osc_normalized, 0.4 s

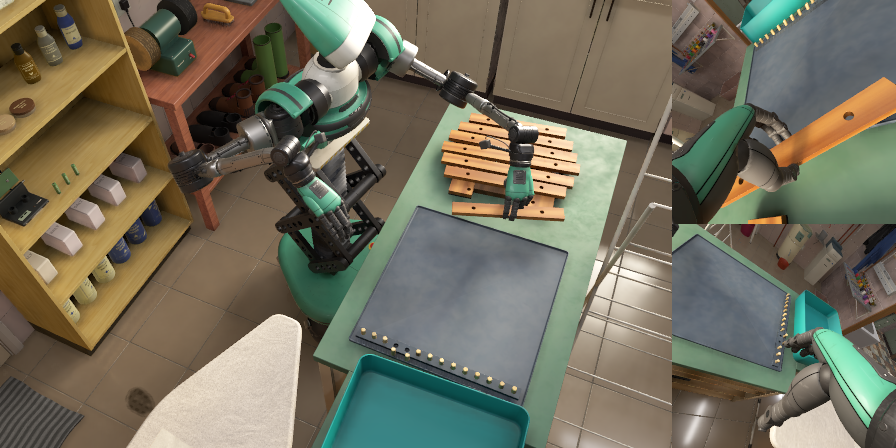R 346 -395 273, 0 0 -100, 100 0 0, 96, tips 15 -12 123, 21 106 124, 4 106 125, -12 107 122, -28 104 102. L 623 62 73, 0 -2 -100, -52 86 -1, 35, tips 15 -22 124, 23 -71 126, 6 -72 125, -10 -42 56, -22 -42 51. Base. Camera 1019 -1108 1449, -43 47 -77, 78 62 -6

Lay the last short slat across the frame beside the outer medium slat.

[0.000, 0.000, 0.000, 0.000, 0.000, 0.000, -1.00, 0.000, 0.000, 0.000, 0.000, 0.000, 0.000, 0.000, 0.000, 0.000, 0.000, 0.000, 0.000, 0.000, 0.000, 0.000, 0.003, -0.002, -0.003, 0.000, 0.000, 0.000, 0.59, 0.000, 0.000, 0.000, 0.000, 0.000, 0.000, 0.000, 0.000, 0.000, 0.000, 0.000, 0.000, 0.000, 0.000, 0.000, -0.032, 0.079, 0.035]
